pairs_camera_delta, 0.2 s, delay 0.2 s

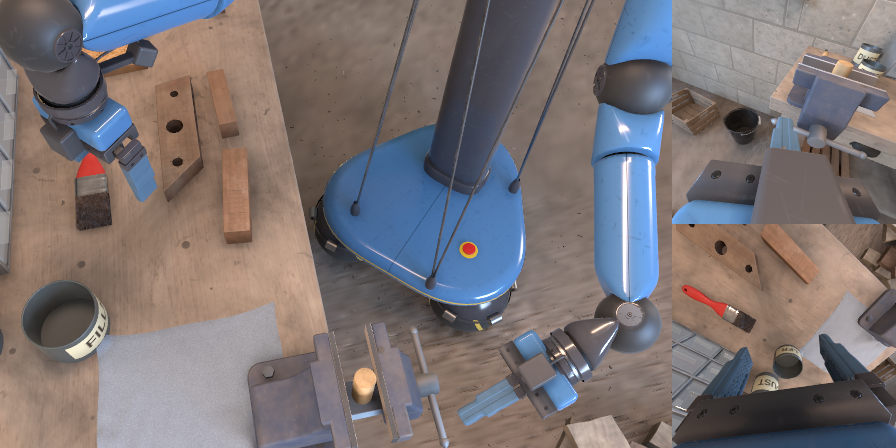R -273 -69 770, -2 48 87, 84 49 -25, 94. L 167 238 789, -85 53 8, -45 -79 42, 0. Camera 880, 2 -49 -87

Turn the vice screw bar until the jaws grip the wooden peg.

R: position x=+1 y=+1 z=+3 rotation rx=-0.1 ry=+0.0 rz=+0.0 | L: position x=+0 y=+1 z=+3
